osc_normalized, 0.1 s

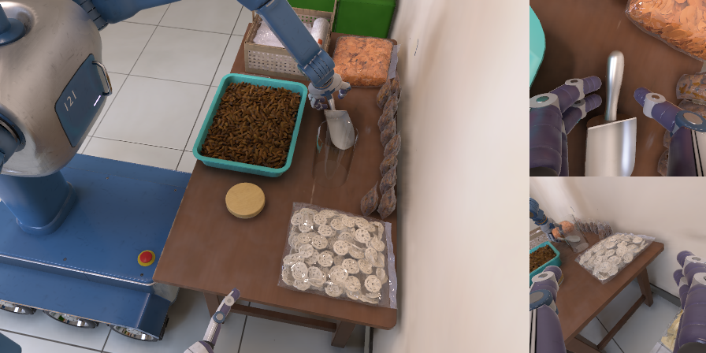R 585 -320 576, 59 77 -23, 73 -63 -26, 126, tips 0 -75 146, 12 74 147, -12 74 147. L 653 424 457, 22 47 -86, 87 30 39, 37, tips 0 28 145, 12 -26 147, -12 -26 147. Camera 645 -551 1344, -12 59 -80, 98 20 0

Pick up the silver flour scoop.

[0.000, 0.000, 0.000, 0.000, 0.000, 0.000, -1.00, 0.000, 0.000, 0.000, 0.000, 0.000, 0.000, 0.000, 0.000, 0.000, -0.001, 0.000, -0.030, 0.000, 0.000, 0.000, 0.41, 0.000, 0.000, 0.000, 0.000, 0.000, 0.000, 0.000, 0.000, 0.000]
